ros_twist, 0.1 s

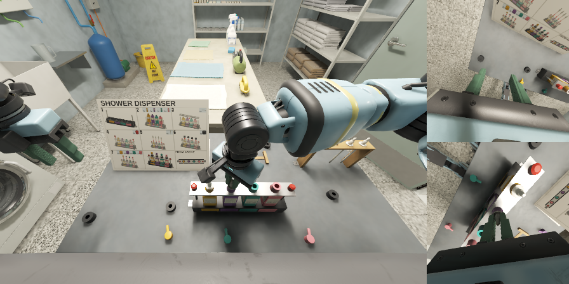R 368 -54 953, 0 0 -100, 65 76 0, 12. L 381 357 1055, 1 -1 -100, 15 -99 1, 52. Base. Head 0 48. Camera 183 0 1332, 67 0 -74, 0 -100 0

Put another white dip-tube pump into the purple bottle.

right_twist: {linear: {x: 0.000, y: 0.000, z: 0.000}, angular: {x: 0.00, y: 0.00, z: 0.00}}
right_gripper: {position: 0.021}
left_twist: {linear: {x: 0.000, y: 0.000, z: 0.000}, angular: {x: 0.00, y: 0.00, z: 0.00}}
left_gripper: {position: 0.052}
cmd_vel: {linear: {x: 0.000, y: 0.000}, angular: {z: 0.00}}
head: {pan: 0.00, tilt: 0.00}
